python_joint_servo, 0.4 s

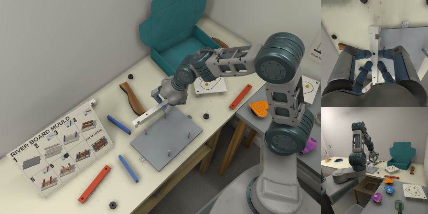R joints 52 -72 18 116 0 26 -115, 568 21 112, 32 11 -94, -69 71 -15, 28, tips 0 -24 155, 24 0 156, 0 23 155, -21 0 154. Torso joints 523. Base. Camera 67 435 1049, 44 -34 -83, -62 -78 -1
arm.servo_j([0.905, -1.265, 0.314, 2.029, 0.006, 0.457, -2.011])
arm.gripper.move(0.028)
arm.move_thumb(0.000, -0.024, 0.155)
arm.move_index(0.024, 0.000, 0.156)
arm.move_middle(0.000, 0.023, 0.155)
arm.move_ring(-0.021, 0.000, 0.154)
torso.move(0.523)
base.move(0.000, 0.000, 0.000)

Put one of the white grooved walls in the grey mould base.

arm.servo_j([0.875, -1.273, 0.351, 2.034, -0.047, 0.438, -2.039])
arm.gripper.move(0.013)
arm.move_thumb(0.001, 0.000, 0.142)
arm.move_index(-0.019, -0.004, 0.122)
arm.move_middle(0.003, -0.012, 0.130)
arm.move_ring(0.005, -0.005, 0.140)
